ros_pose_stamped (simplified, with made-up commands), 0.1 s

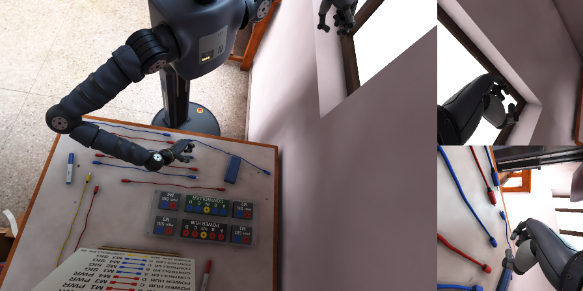R 312 -216 49, 52 50 -70, -69 72 0, 12, tips 17 28 107, 17 66 108, 6 43 74, -10 40 66, -22 39 60. L 386 212 587, 50 0 -87, -87 0 -50, 12, tips 17 -28 106, 17 -66 108, 6 -43 74, -10 -40 66, -21 -39 60. Base. Camera 552 -450 1044, -19 34 -92, 62 77 16
right_pose: {position: {x: 0.3119, y: -0.2157, z: 0.0490}, orientation: {x: -0.343, y: 0.855, z: 0.145, w: 0.361}}
right_gripper: {position: 0.0116}
right_thumb: {thumb_x: 0.0169, thumb_y: 0.0281, thumb_z: 0.1066}
right_index: {index_x: 0.0174, index_y: 0.0660, index_z: 0.1076}
right_middle: {middle_x: 0.0061, middle_y: 0.0433, middle_z: 0.0739}
right_ring: {ring_x: -0.0099, ring_y: 0.0399, ring_z: 0.0663}
right_little: {little_x: -0.0216, little_y: 0.0389, little_z: 0.0596}
left_pose: {position: {x: 0.3861, y: 0.2122, z: 0.5872}, orientation: {x: -0.683, y: 0.683, z: -0.183, w: 0.182}}
left_gripper: {position: 0.0120}
left_thumb: {thumb_x: 0.0171, thumb_y: -0.0278, thumb_z: 0.1060}
left_index: {index_x: 0.0173, index_y: -0.0663, index_z: 0.1081}
left_middle: {middle_x: 0.0061, middle_y: -0.0434, middle_z: 0.0745}
left_ring: {ring_x: -0.0100, ring_y: -0.0403, ring_z: 0.0662}
left_little: {little_x: -0.0215, little_y: -0.0392, little_z: 0.0596}
base: {forward: 0.0000, left: 0.0000, turn_left: 0.000}

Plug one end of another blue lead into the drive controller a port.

right_pose: {position: {x: 0.3119, y: -0.2152, z: 0.0439}, orientation: {x: -0.343, y: 0.855, z: 0.145, w: 0.361}}
right_gripper: {position: 0.0117}
right_thumb: {thumb_x: 0.0169, thumb_y: 0.0282, thumb_z: 0.1066}
right_index: {index_x: 0.0173, index_y: 0.0665, index_z: 0.1069}
right_middle: {middle_x: 0.0061, middle_y: 0.0435, middle_z: 0.0742}
right_ring: {ring_x: -0.0099, ring_y: 0.0399, ring_z: 0.0662}
right_little: {little_x: -0.0214, little_y: 0.0388, little_z: 0.0596}
left_pose: {position: {x: 0.3864, y: 0.2122, z: 0.5872}, orientation: {x: -0.683, y: 0.683, z: -0.183, w: 0.183}}
left_gripper: {position: 0.0122}
left_thumb: {thumb_x: 0.0171, thumb_y: -0.0277, thumb_z: 0.1061}
left_index: {index_x: 0.0170, index_y: -0.0663, index_z: 0.1081}
left_middle: {middle_x: 0.0060, middle_y: -0.0431, middle_z: 0.0744}
left_ring: {ring_x: -0.0101, ring_y: -0.0402, ring_z: 0.0666}
left_little: {little_x: -0.0210, little_y: -0.0390, little_z: 0.0603}
